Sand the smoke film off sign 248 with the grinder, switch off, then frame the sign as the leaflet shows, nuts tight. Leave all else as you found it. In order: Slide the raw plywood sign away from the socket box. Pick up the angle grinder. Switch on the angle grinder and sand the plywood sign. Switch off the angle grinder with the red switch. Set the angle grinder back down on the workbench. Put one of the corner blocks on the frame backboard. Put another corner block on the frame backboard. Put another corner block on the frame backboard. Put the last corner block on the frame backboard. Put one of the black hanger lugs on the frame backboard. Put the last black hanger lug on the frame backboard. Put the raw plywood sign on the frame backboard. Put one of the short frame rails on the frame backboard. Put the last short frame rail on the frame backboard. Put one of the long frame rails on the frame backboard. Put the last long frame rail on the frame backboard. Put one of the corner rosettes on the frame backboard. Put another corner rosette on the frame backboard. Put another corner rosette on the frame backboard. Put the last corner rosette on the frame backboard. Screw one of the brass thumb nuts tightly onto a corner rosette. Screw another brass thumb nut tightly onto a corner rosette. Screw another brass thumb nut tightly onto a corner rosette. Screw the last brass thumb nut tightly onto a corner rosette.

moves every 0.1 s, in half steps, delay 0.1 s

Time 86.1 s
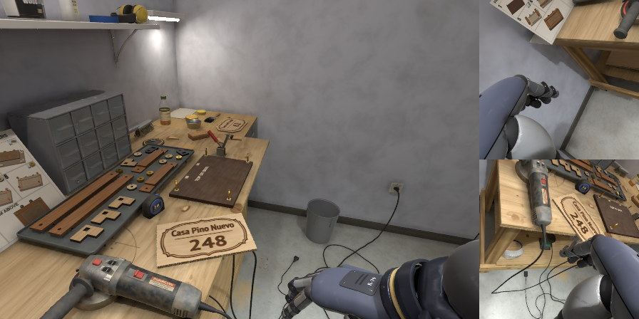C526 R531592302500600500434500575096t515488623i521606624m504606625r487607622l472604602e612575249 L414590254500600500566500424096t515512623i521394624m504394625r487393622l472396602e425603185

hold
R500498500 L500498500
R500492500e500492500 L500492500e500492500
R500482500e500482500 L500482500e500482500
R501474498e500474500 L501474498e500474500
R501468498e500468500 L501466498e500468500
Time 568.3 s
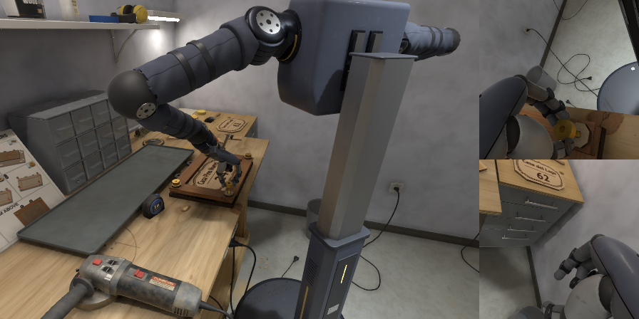C526 R618586586500600500440500580017t515524625i515569626m506544574r491540566l479539560e686506516 L495624451500600499409500458019t515471624i523436626m506436625r490457556l478458551e449533382

hold
hold
hold
hold
L501504498
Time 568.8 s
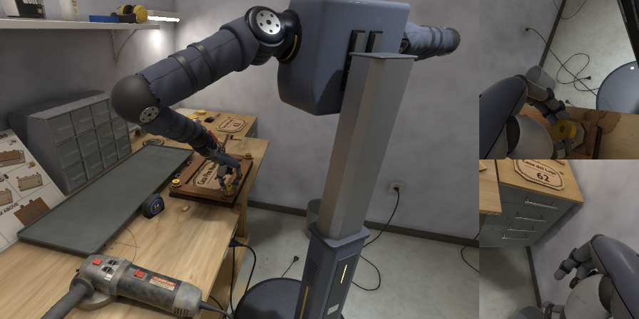C526 R618586586500600500440500580017t515524625i515569626m506544574r491540566l479539560e686506516 L495626451500600499410500457019t515471624i523436626m506436625r490457556l478458551e450535381

L499508497
L498508499
L500508500
L500512500
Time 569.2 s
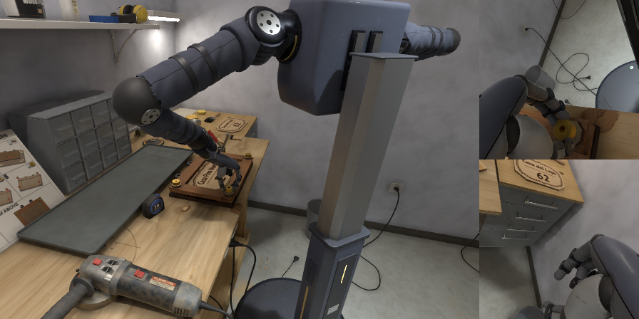C526 R618585586500600500440500580017t515524625i515569626m506544574r491540566l479539560e686506516 L495628451500600499410500457019t515471624i523436626m506436625r490457556l478458551e451536381

L500512500
L500506500
L500502500
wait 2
L506502502t500487496i499507498m500506498
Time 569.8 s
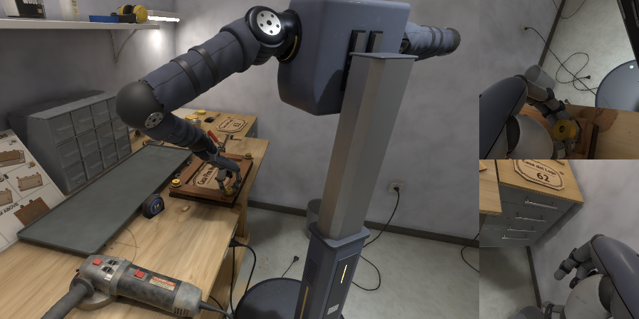C526 R618585586500600500440500580017t515524625i515569626m506544574r491540566l479539560e686506516 L495630451500600499410500457019t515471624i523436626m506436625r490457556l478458551e452538381

L510502508t500496499i500502499m500502499
L514500522t501500500i500499500m500499500
L518500534t501500500i500496501m500496501
L524500534t500498499i500494501m500494501
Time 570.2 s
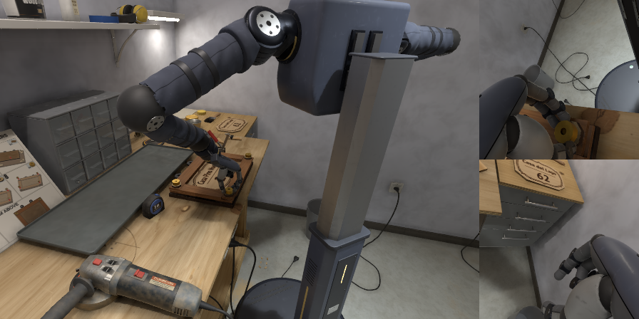C526 R618585585500600500440500580017t515524625i515569626m506544574r491540566l479539560e686506516 L496630452500600499410500457023t515476625i523437625m506437625r490457556l478458551e453540381

L531498526t500497499i500494500m500494500
L536498513t502500499i500492500m500492500r500502504l500502504
L535500496l500501503
L529500478r500502507l501502506
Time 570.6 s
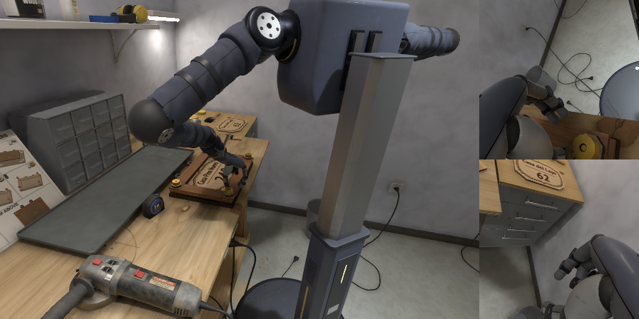C526 R618586586500600500440500580017t515524625i515569626m506544574r491540566l479539560e686506516 L501630458500600499409500458035t512480625i523430626m506430625r490457556l478459551e456547383

L519500469t505500500m500499500r500501504
L504500463t508502500r500500504l500500503
L487502464t509505501r500500502l500500502
L473504474t507508501r500500502l500500502
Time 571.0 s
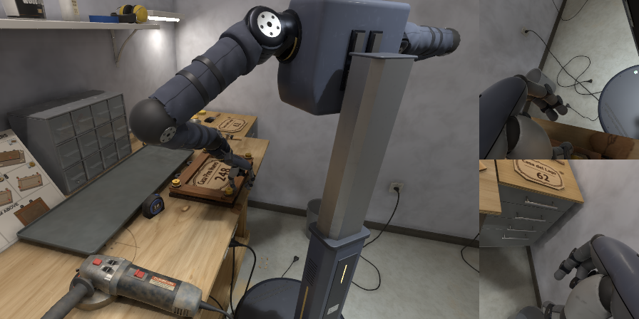C526 R618586586500600500440500580017t515524625i515569626m506544574r491540566l479539560e686506516 L505629453500600500409500458032t513474623i523426626m506426625r490459563l479461557e457545381

L464502487t503510501r500500502
L466500505t500507501e490490503
L473502518t498505501r500501501
L486500527t496499501
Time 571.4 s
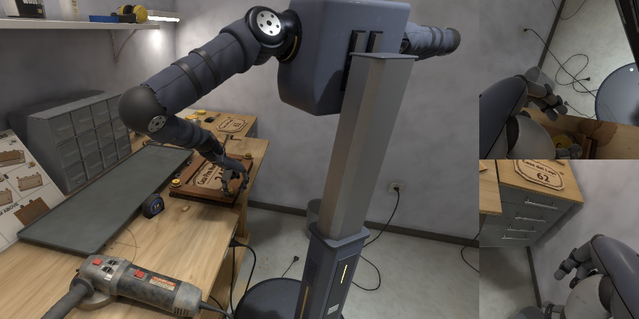C526 R618585585500600500440500580017t515524625i515569626m506544574r491540566l479539560e686506516 L499630450500600500410500457041t520482624i523426626m506426625r490459565l478461559e454540380

L500500530t496497500
L514500526t497496500
L522500521t497493499
L531500509t499493499
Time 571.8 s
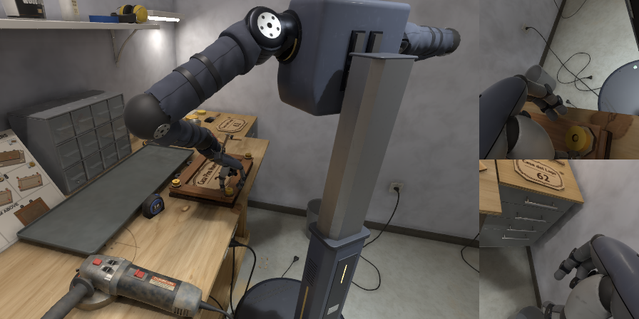C526 R618585586500600500440500580017t515524625i515569626m506544574r491540566l479539560e686506516 L498630456500600499410500457044t515485625i523426626m506426625r490460566l478461559e455545383

L535498496t501492499
L530498481t504492499
L521500469
L505502461t508498500
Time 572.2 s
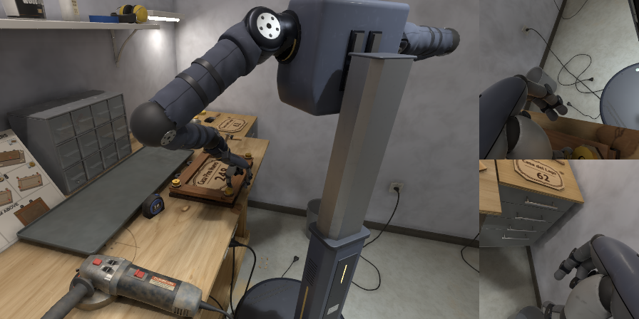C526 R618586586500600500440500580017t515524625i515569626m506544574r491540566l479539560e686506516 L504630457500600500409500457037t509478624i523426626m506426625r490460566l478461559e457548382

L489502464t507502501
L475502474t506506502
L466502488t503508502
L465502504t500508502
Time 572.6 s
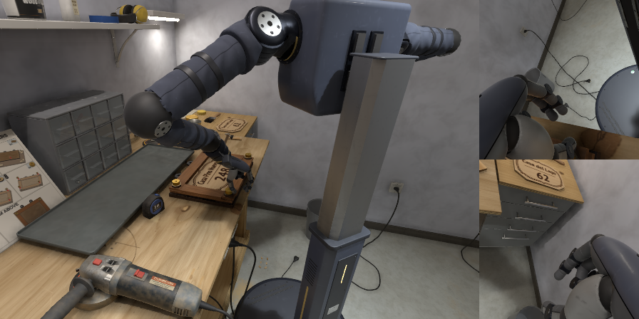C526 R618585585500600500440500580017t515524625i515569626m506544574r491540566l479539560e686506516 L502630450500600500410500457033t520474624i523426626m506426625r490460566l478461559e454540380

L471502517t497508501
L484500528t495506500
L496500535t493504500
L510500531t492499499
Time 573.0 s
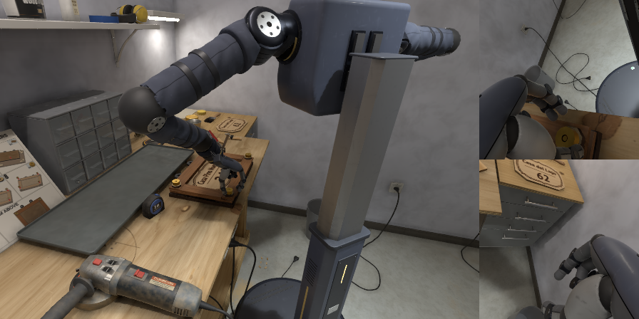C526 R618585586500600500440500580017t515524625i515569626m506544574r491540566l479539560e686506516 L497630453500600499410500457043t521484625i523426626m506426625r490460566l478461559e453541382

L524498523t493496499
L531498509t497495499
L534500495t500493500
L528500480t502494500
